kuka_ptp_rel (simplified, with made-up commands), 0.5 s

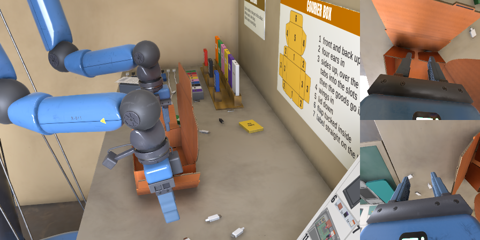R joints 15 15 83 5 -90 -30, 548 -317 72, 16 6 -99, -27 96 1, 55. L joints -23 7 95 -2 -99 -52, 458 62 75, 6 1 -100, 96 27 6, 43. Torso joints 719. Base. Camera 683 -981 557, -14 91 -40, 99 12 -6

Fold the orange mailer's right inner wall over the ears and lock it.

R: PTP_REL {A1 -8.22, A2 -5.00, A3 14.55, A4 -0.39, A5 -7.30, A6 8.82}
L: PTP_REL {A1 -0.03, A2 0.07, A3 -0.10, A4 -0.02, A5 0.00, A6 0.03}
L: GRIP(45.4)
